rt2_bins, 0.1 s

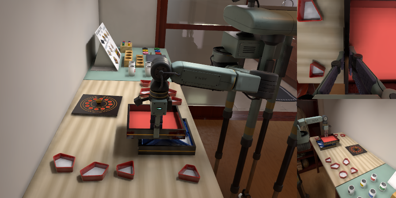R 579 360 98, 1 0 -100, -1 -100 0, 9. Base. Camera 677 1177 621, -7 -90 -43, -100 6 4

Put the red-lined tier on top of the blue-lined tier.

0 120 129 126 128 128 128 255 128 128 128
